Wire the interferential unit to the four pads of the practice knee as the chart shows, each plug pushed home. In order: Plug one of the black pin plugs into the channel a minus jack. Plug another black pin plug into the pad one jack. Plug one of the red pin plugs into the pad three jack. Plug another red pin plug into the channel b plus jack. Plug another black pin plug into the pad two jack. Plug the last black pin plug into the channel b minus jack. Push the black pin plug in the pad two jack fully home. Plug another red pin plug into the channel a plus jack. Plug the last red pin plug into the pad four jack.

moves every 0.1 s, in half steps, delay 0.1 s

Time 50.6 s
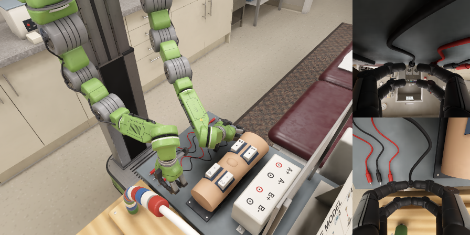C545 R479698357498600497571500430007t518488630i518511631m482506629r482494629e425650410 L548707430553555564423500564017t518516630i518483630m482483631r482517631e489642456

Lt500497501i500505500m500505500r500495500
Lt500497500i500505500m500505500r500495500
Lm500505500r500495500
Lt500503500i500499500m500505500r500495500
Lm500505500r500495500
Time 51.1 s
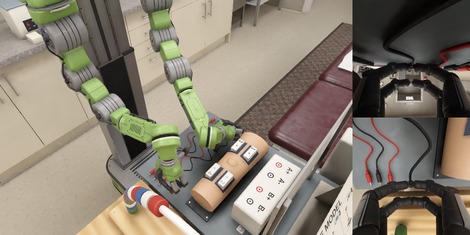C545 R479698357498600497571500430007t518488630i518511631m482506629r482494629e425650410 L548707431554555564423500564008t518512631i518487631m482491631r482509631e489642457

Lt500500499i500501499m500501499r500499499
Lt500495498i500507497m500505497r500495497
Lt500491496i500513494m500510493r500490493
Lt500491495i500514492m500511492r500489492
Lt500495497i500508496m500506496r500494496
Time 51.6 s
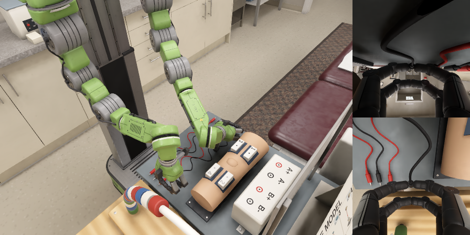C545 R479698357498600497571500430007t518488630i518511631m482506629r482494629e425650410 L548708431554555564423500564007t518512630i518489630m482494629r482506629e489642457

Lt500496499i500507497m500504498r500496498
hold
Lt500496498
Li500508496m500505497r500495497
R504488501497510494500 L500486500493498504500i500507496m500504497r500496497
